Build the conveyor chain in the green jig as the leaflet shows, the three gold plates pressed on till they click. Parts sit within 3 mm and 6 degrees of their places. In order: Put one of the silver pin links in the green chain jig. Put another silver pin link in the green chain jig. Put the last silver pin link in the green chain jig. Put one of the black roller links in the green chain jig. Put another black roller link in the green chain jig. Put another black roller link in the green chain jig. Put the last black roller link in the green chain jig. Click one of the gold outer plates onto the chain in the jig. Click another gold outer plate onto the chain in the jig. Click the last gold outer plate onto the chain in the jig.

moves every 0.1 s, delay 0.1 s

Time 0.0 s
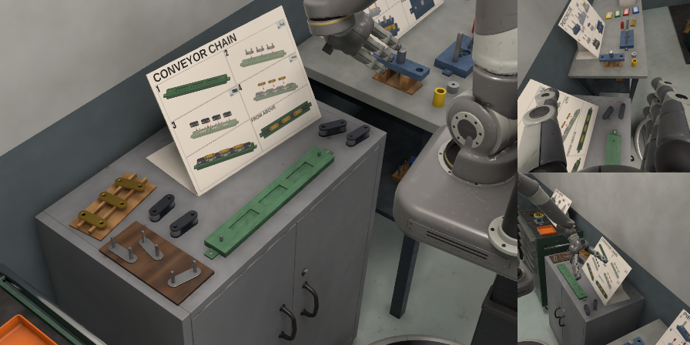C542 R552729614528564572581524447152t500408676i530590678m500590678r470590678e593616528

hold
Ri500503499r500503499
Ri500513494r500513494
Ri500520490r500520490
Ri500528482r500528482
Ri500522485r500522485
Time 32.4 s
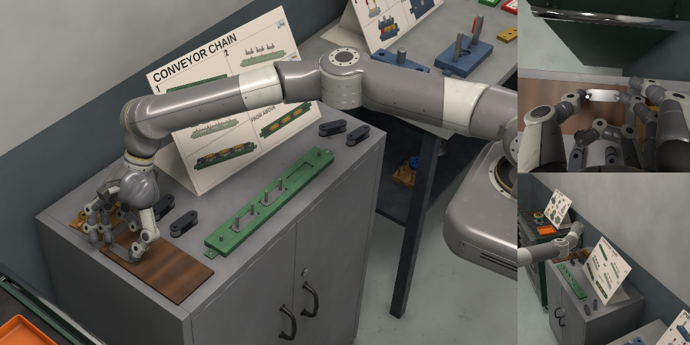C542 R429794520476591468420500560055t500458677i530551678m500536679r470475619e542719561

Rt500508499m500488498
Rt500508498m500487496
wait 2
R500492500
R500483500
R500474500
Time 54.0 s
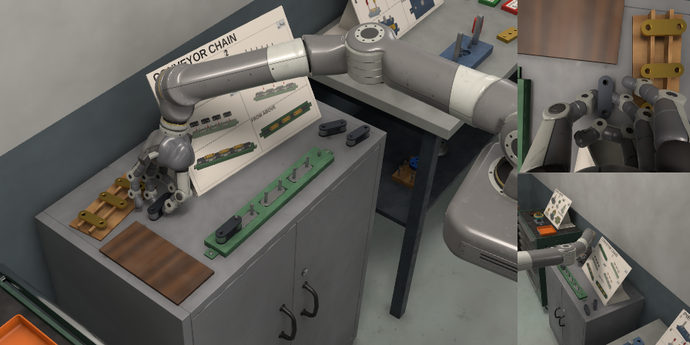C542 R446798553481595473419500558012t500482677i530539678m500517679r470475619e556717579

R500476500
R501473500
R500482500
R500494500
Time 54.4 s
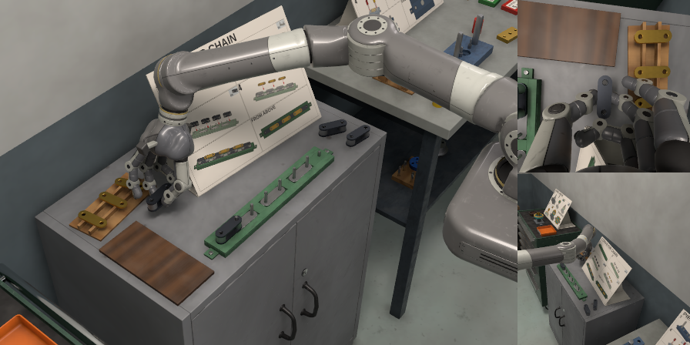C542 R446788553481595474419500558012t500481677i530539678m500516679r470475619e557711579

hold
hold
R511495500
R524491500501500501500
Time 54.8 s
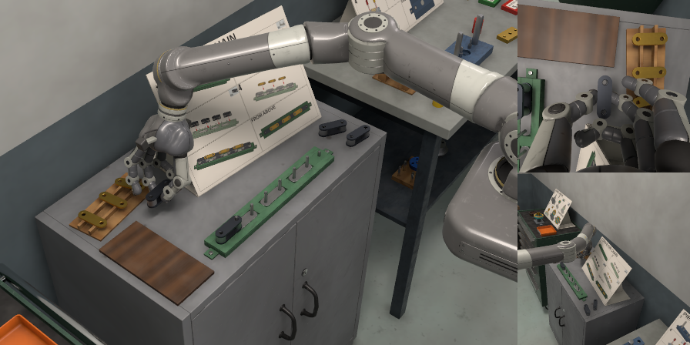C542 R446788553481595474419500558012t500481677i530539678m500516679r470475619e557711579

R537491500501501502500
R546493499501502501500e543489530
R550495499500502501500e545489528
R550496499500501501500e546487524
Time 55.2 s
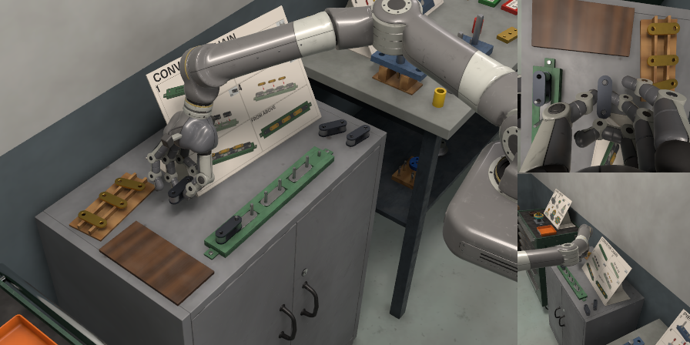C542 R461785553479595476420497560012t500481677i530539678m500516679r470475619e571705590

R550497499501501501500e543487519
R550498498501501501500e543488516
R550499499e544491514
R547501499500501500500
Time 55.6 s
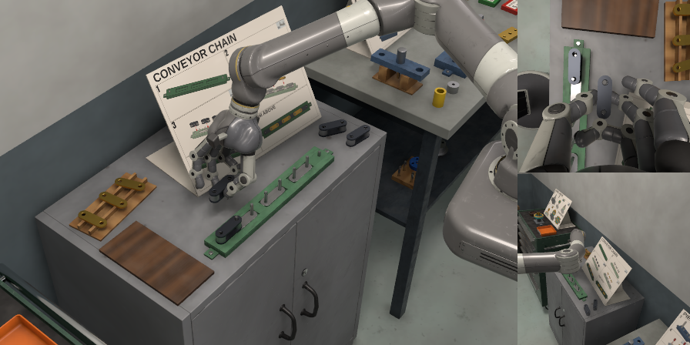C542 R483784553475594478421493561012t500481677i530539678m500516679r470475619e592699600

R536503499500501500500
R524505499500501500500
R511504500
R503501500
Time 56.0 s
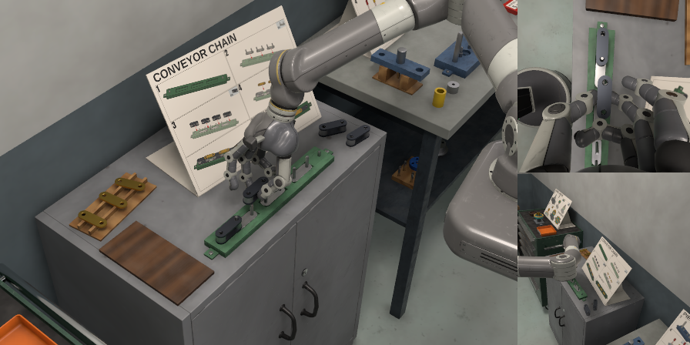C542 R500785552473594479423492563012t500481677i530539678m500516679r470475619e607697603

hold
R500500500
hold
R500501500499498498500
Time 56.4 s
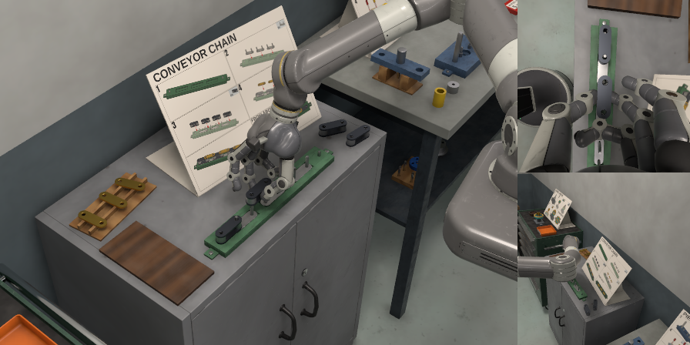C542 R500786552474594479422492563012t500481677i530539678m500516679r470475619e607697604

R500503500499497497500
R499507500
R500508500
R501505500
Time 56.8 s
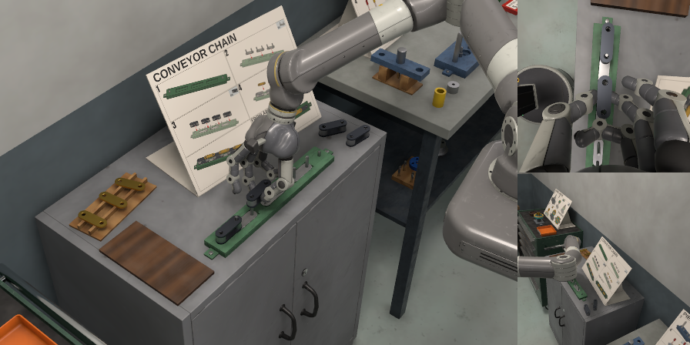C542 R500788552477595478421495561012t500481677i530539678m500516679r470475619e605698603

hold
hold
R500499500
R500500500
R500506500
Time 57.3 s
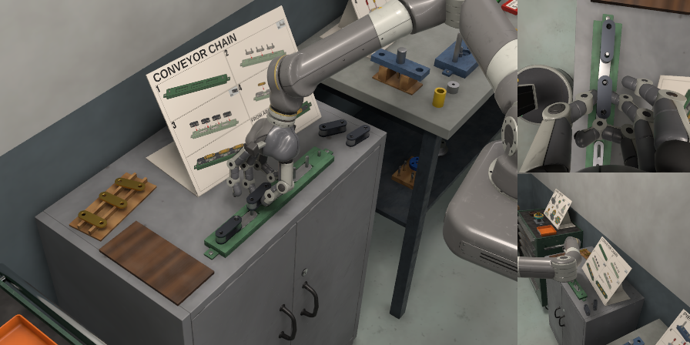C542 R501789552477595478421495561012t500481677i530539678m500516679r470475619e605699603

R500511500
R500511500e499511501
R500509500
hold
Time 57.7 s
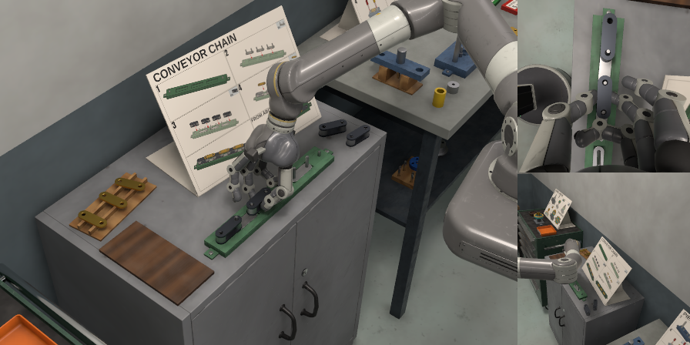C542 R500793552477595478421495561012t500481677i530539678m500516679r470475619e605702604

R500501500
Rm500498498
Rm500497497
Rt500488500m500509499
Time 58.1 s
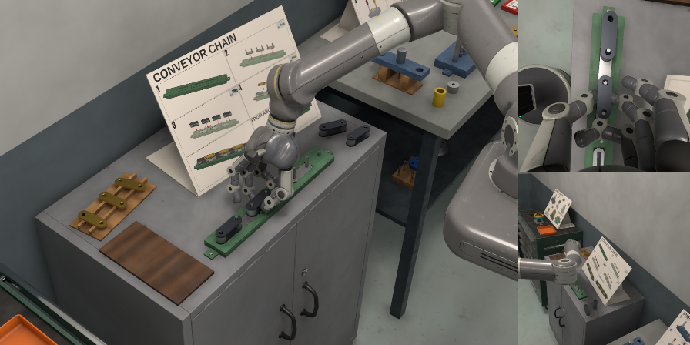C542 R500794552477595478421495561013t500481677i530539678m500517679r470475619e605703604

R500500500t500484498m500508498
Rt500486498m500509499
Rt500486497m500512500
Rt500490499m500507501
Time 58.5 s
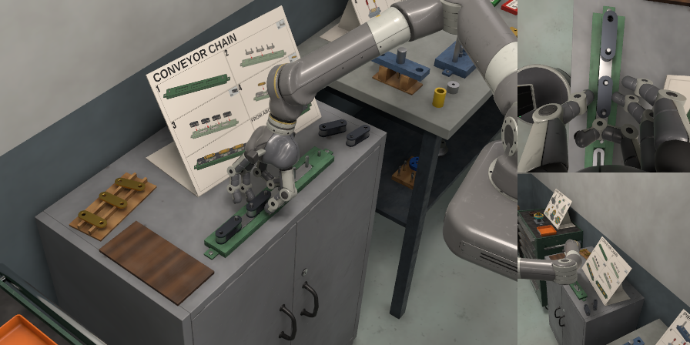C542 R501794552477595478421495561033t500469675i530539678m500526677r470475619e605703604

Rt500496501m500503501
Rt500501501
R500500500t500504501m500499500
hold
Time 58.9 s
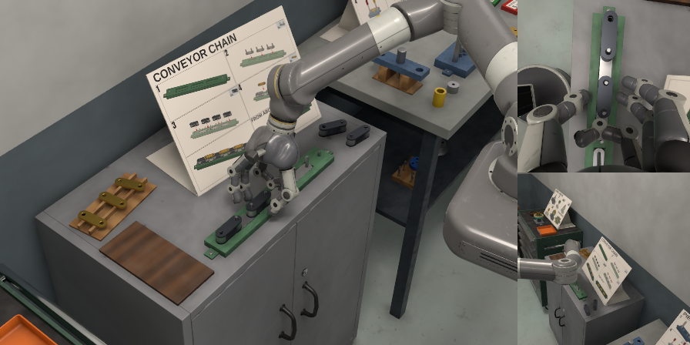C542 R501794552477595478421495561043t500465675i530539678m500531678r470475619e605703604

hold
R500487500
R502475503499501500500
R512474518499505501500
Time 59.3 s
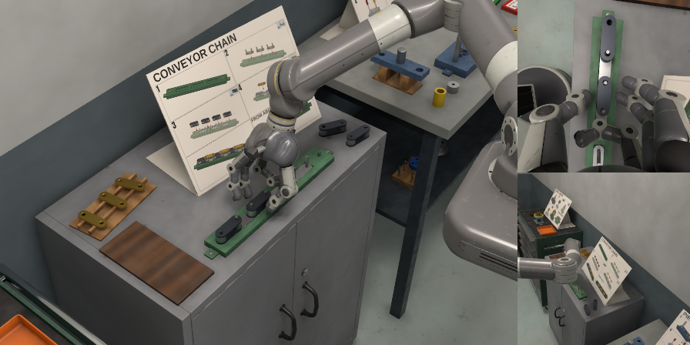C542 R500790553477595478421495561041t500467676i530539678m500531678r470475619e605701604

R522480533498508501500e540492504
R527487542497509501500e547500504
R528494544497509501500e548503502
R528498544497509501500e547506500
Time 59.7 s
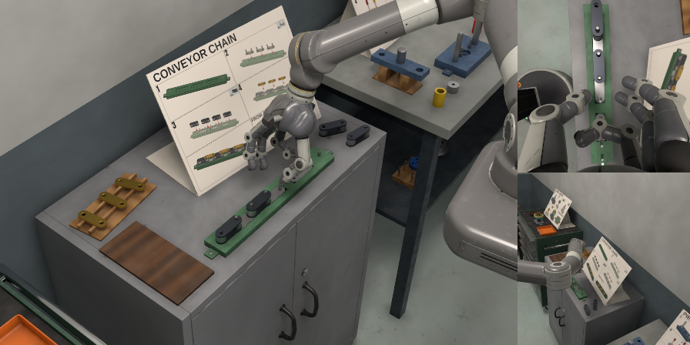C542 R512782570472593478430496572041t500467676i530539678m500531678r470475619e626697605

R529499545497510501500e543505497
R529500546498510501500e542504495
R529500545498509501500e539507494
R529501544498509501500e537509493
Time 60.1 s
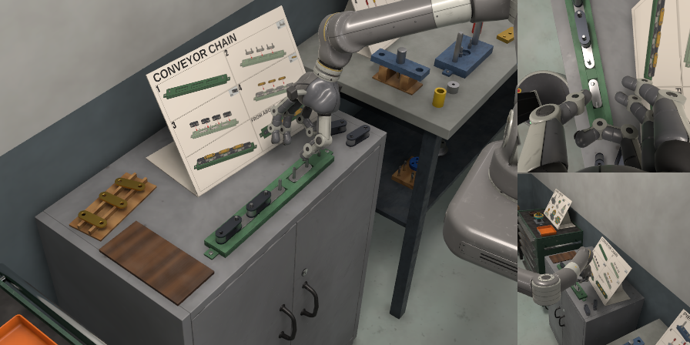C542 R523782588467592479440497580041t500467676i530539678m500531678r470475619e641699604

R528503544498510502500
R528504544498510502500
R529505544498510502500
R529508544498510502500
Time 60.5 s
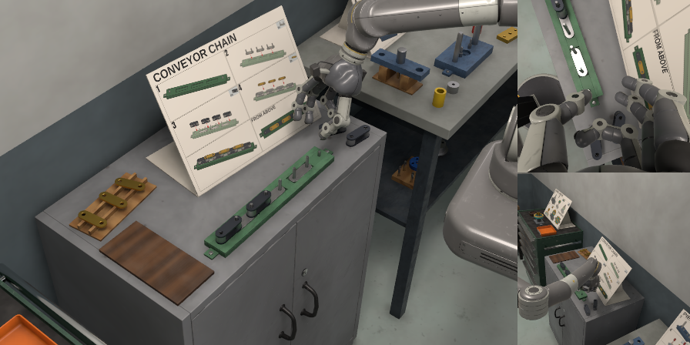C542 R536783608461590481453499588041t500467676i530539678m500531678r470475619e656704600

R527511541498509501500e519515493
R519514530499507501500
R511514518500505501500
R505509507
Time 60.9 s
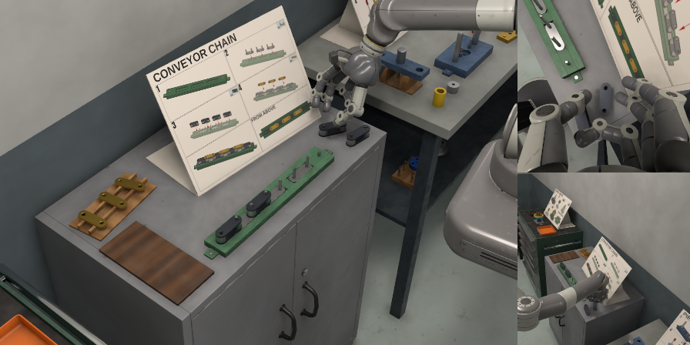C542 R546788624456588483464500593041t500467676i530539678m500531678r470475619e665710597

hold
hold
hold
R500508500
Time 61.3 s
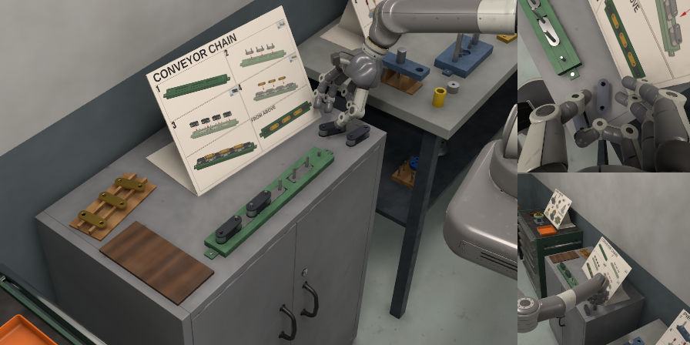C542 R547790625456588484466500594041t500467676i530539678m500531678r470475619e666711597

R500517501
R499517501500499500500
R499514500
R500510499
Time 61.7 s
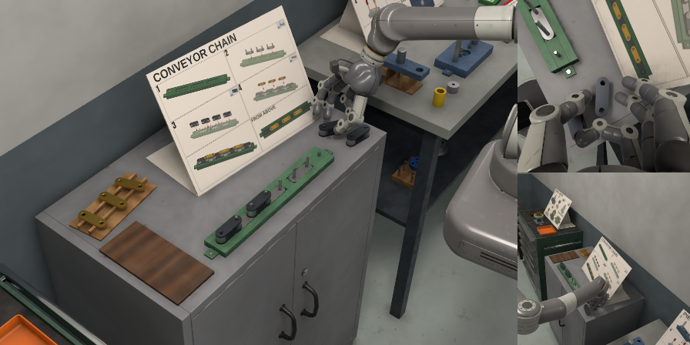C542 R546796625456588484465500594041t500467676i530539678m500531678r470475619e665715597

R501507500
R501504500
R500501500
hold
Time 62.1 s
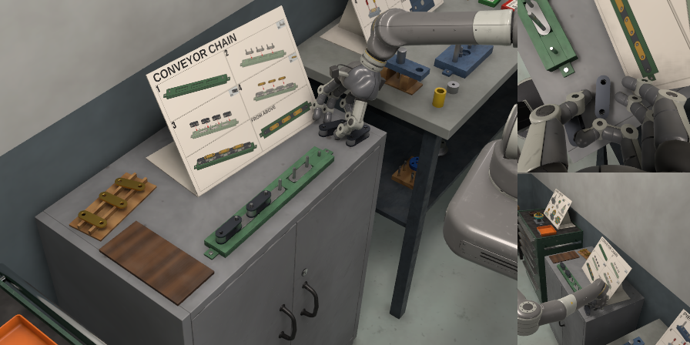C542 R546799625456588484465500594040t500467676i530539678m500531678r470475619e665717597

hold
Rt500513501m500490501
Rt500517500
Rt500518500m500489500
Rt500519498m500490499
Rt500517497m500491499
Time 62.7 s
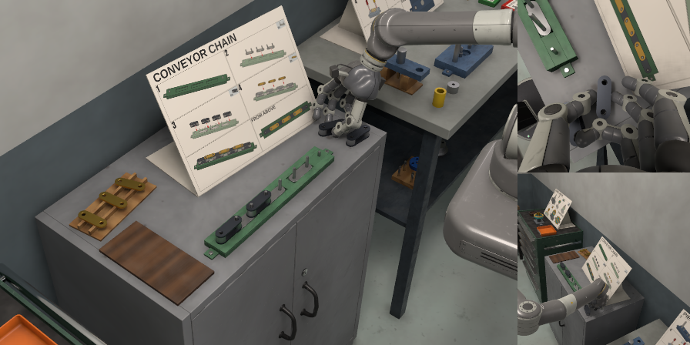C542 R546799625456588484465500594020t500479676i530539678m500522679r470475619e665716597

Rt500513496m500487497
Rt500507496m500487497
Rt500498496
Rt500492496
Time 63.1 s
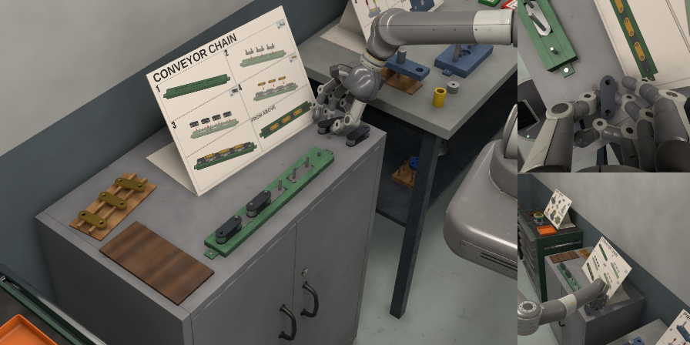C542 R546798625456588484465500594012t500487676i530539678m500521680r470475619e665716597

Rt500489496
Rt500486497
Rt500489500
R500498500t500495504
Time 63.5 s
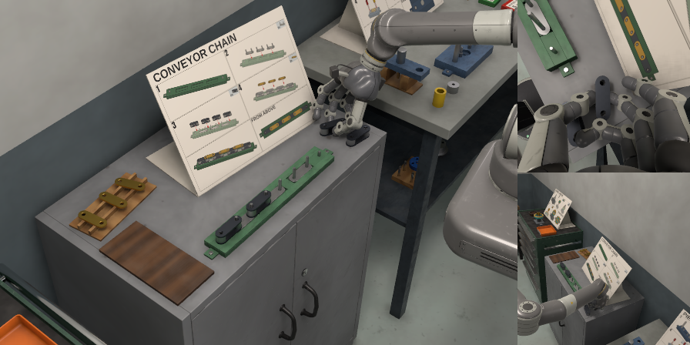C542 R546799625456588484465500594015t500475673i530539678m500513678r470475619e665717597

R500491500t500501504m500499500
R500484500t500501503m500498499
R500477500t500501501
R500474500
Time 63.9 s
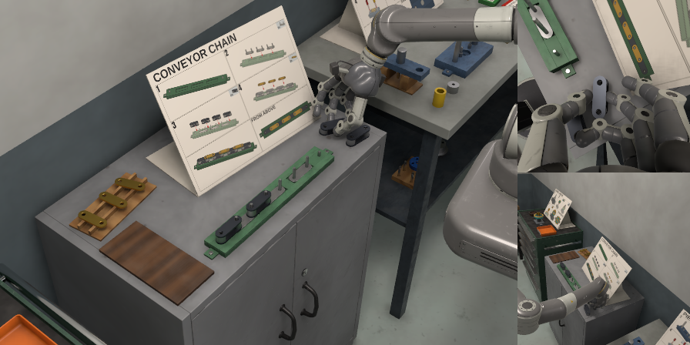C542 R546795625456588484465500594020t500469676i530539678m500512678r470475619e665714597

R500483499
R500494499
Re500504500
hold
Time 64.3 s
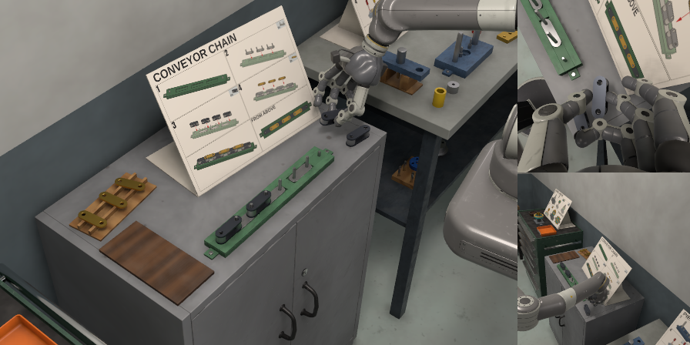C542 R547788625456589484465500594020t500469677i530539678m500512678r470475619e666709597

hold
R496494493499496500500
R492490485498491500500
R486490476498487499500
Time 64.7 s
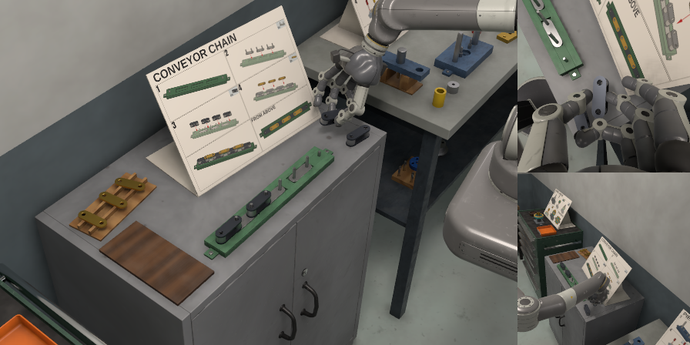C542 R546787624457588482462500593020t500469677i530539678m500512678r470475619e665710597

R483492468498484499500
R481494464498483498500
R481496464497483498500
R480498465497482498500
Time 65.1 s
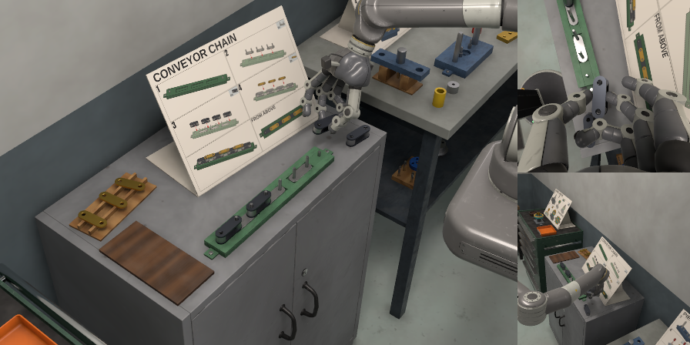C542 R539784610464588471442503582020t500468677i530539678m500512678r470475619e657709600

R481499466498483498500e469503509
R486502474499487499500
R491505483499491499500
R496504492499495499500
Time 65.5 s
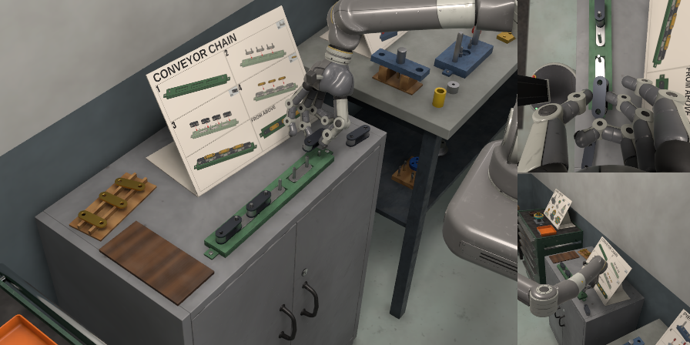C542 R531784596474588461424507565020t500468677i530539678m500512678r470475619e645710604

hold
hold
hold
R501500501
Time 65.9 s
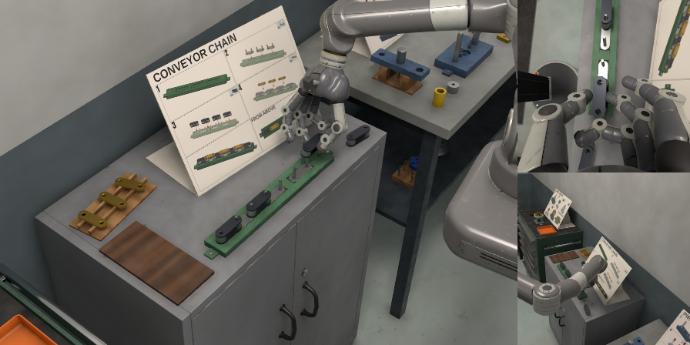C542 R530785594477588459422508561020t500468677i530539678m500512678r470475619e642710604

R501502500499501500500
R500506500
R500508500
R500505500
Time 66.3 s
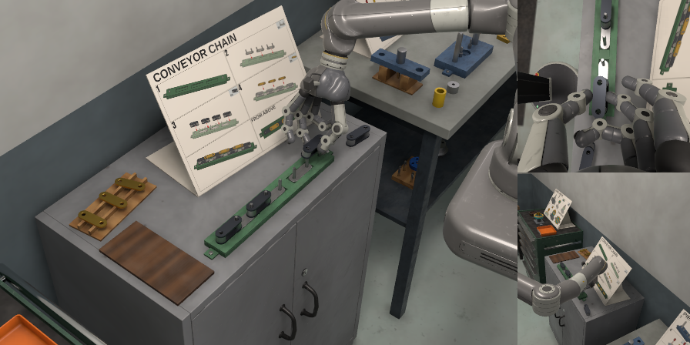C542 R531786594477588458422509562020t500469677i530539678m500512678r470475619e643711604

hold
R500500500
hold
hold
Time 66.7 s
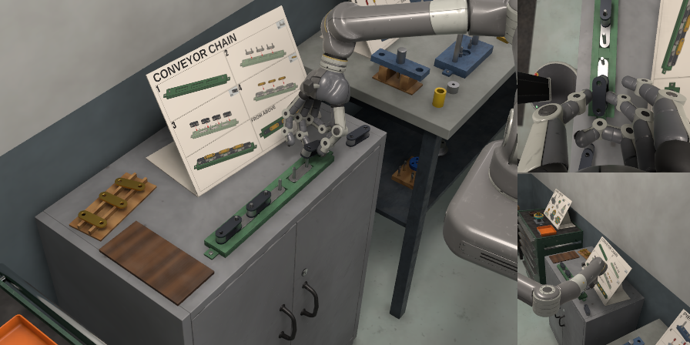C542 R531788594477588458422509562020t500468677i530539678m500512678r470475619e643712604

R500504500
R500510500
R500513500
R500511500t500500501
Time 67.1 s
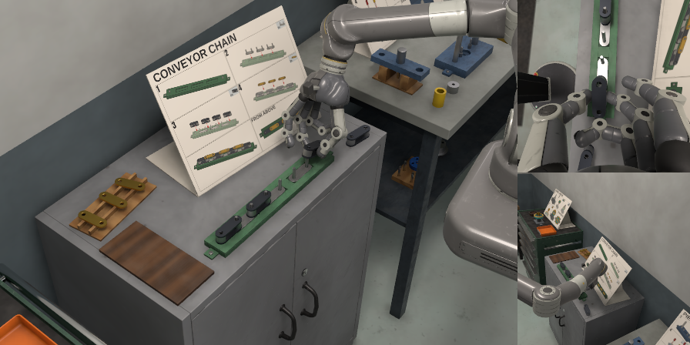C542 R531790594477588458422509562019t500469677i530539678m500510677r470475619e642713605

R501507500t500499501
R501504499501500500500
hold
Rm500497499
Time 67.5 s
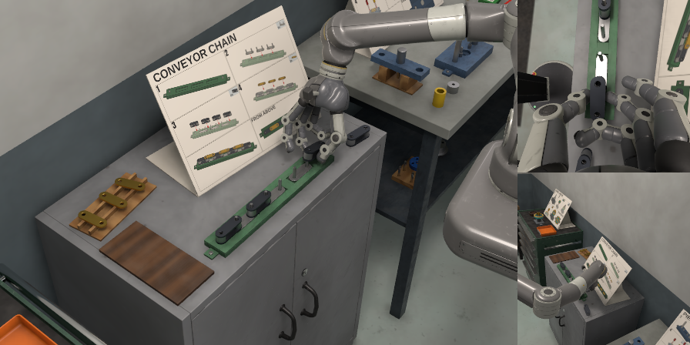C542 R531793594476588459422508562021t500467678i530539678m500512678r470475619e642715604

Rt500496500m500504500
Rt500492500m500508499
Rt500491499m500508498
Rt500497499m500508498
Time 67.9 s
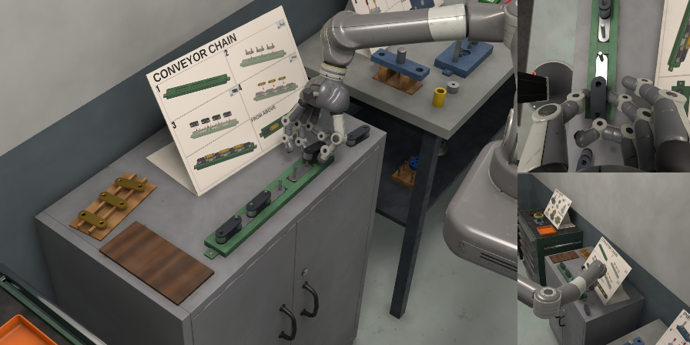C542 R531793594477588459422508562027t500465678i530539678m500515677r470475619e642715604

R500500500t500503499m500512501
Rt500506499m500511502
hold
Rt500504499
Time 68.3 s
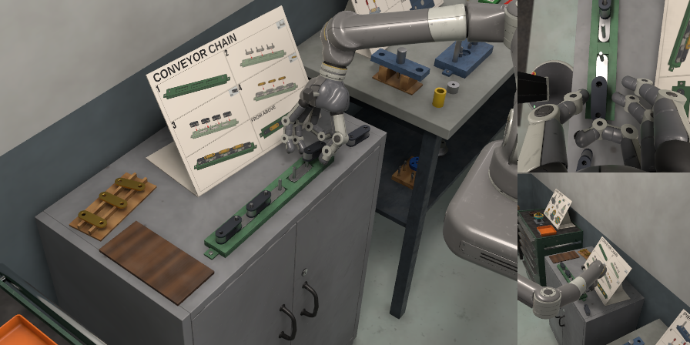C542 R531793594476588459422508562041t500463677i530539678m500527677r470475619e642715604

hold
hold
R498496495504500501500
R497492491508500502500
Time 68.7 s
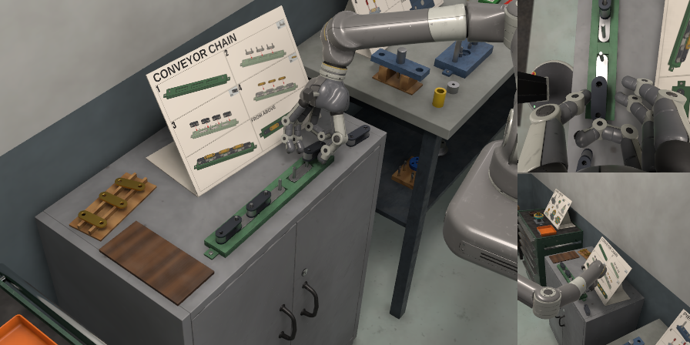C542 R531793594476588460422508562041t500466676i530539678m500530678r470475619e642715604

R496492488509500502500
R496495488508500502500
R498498493505500502500
hold
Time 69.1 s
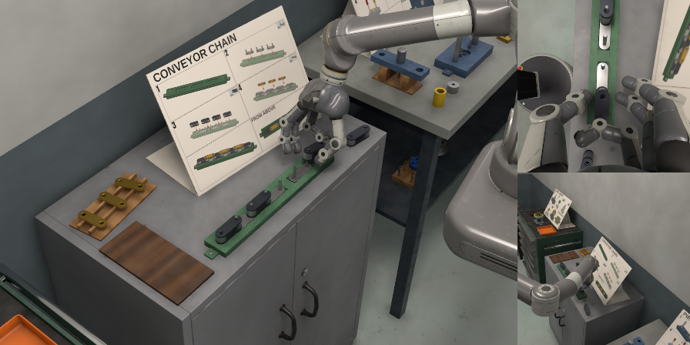C542 R529790589474592471422497562041t500467676i530539678m500530678r470475619e644710604

R500500500500500500500
hold
Rt500512500m500489500
Rt500513500m500491501
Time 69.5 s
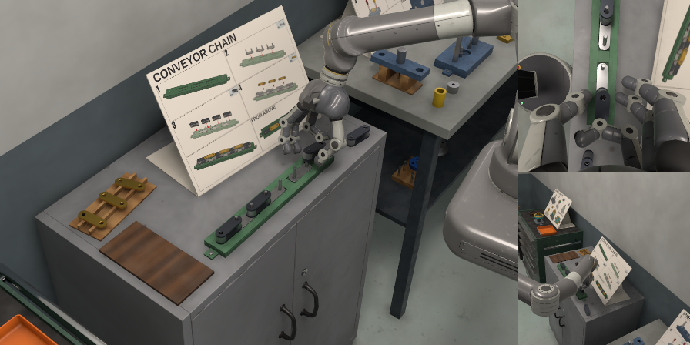C542 R529790589473592471422497562040t500467676i530539678m500530678r470475619e644710604

Rm500490501
Rm500491500
Rt500505500
Rt500505499m500494499
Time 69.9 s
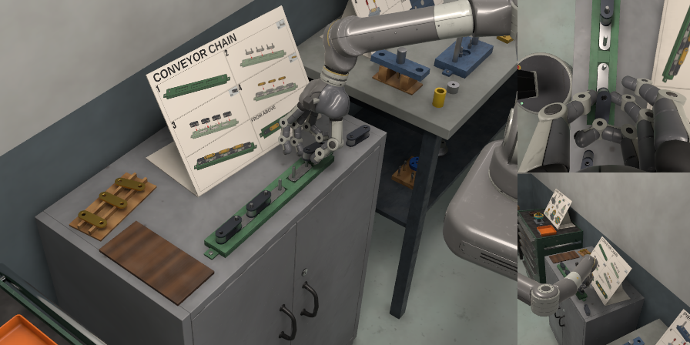C542 R529790589473592471422497562019t500477676i530539678m500519679r470475619e644710604

Rt500507499m500491498
Rt500508498m500488497
Rt500509497m500485495
Rt500510496m500484494
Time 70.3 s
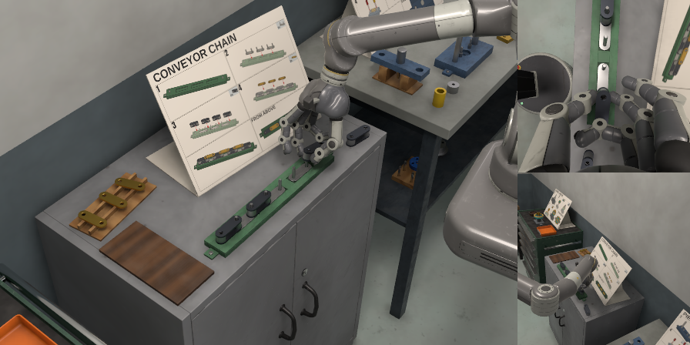C542 R529790589473592471422497562016t500478677i530539678m500517679r470475619e644710604

Rt500510495m500482493
Rt500511494
hold
hold
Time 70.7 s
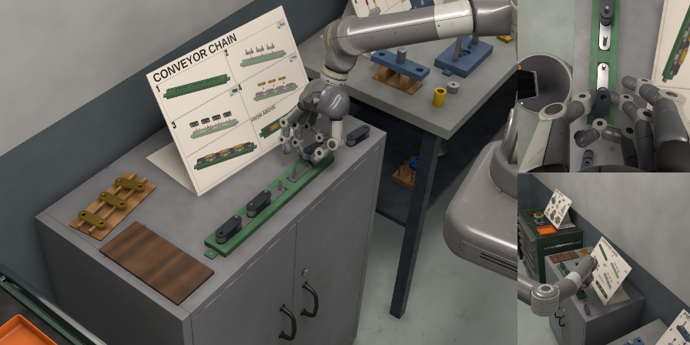C542 R529790589473592471422497562015t500479676i530539678m500516679r470475619e644710604

R500502500
R500504500
R500506500e501507500
R499508499t500500502m500498499
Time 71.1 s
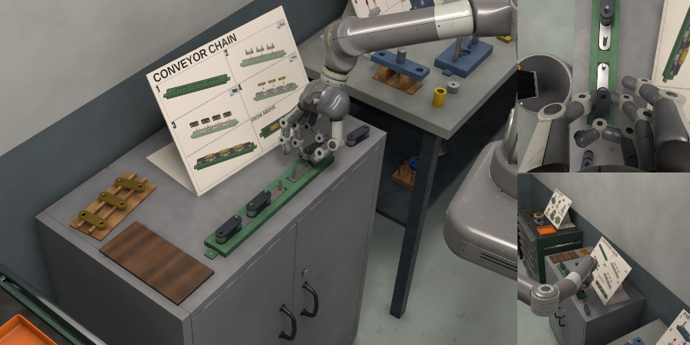C542 R529791589473592471422497562014t500479675i530539678m500516679r470475619e644710604

R499510499m500496498
R499512499t500501503m500494497
R499507499t500504502m500492496
R500503499t500506500m500492496
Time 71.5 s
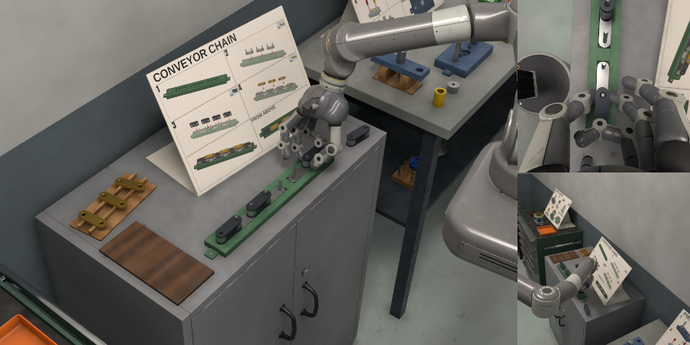C542 R528794589473592471422497562016t500477677i530539678m500516678r470475619e644713604

R500504499t500508498m500490496
Rt500508496m500489496
Rt500508494m500487496
Rt500508492m500486496
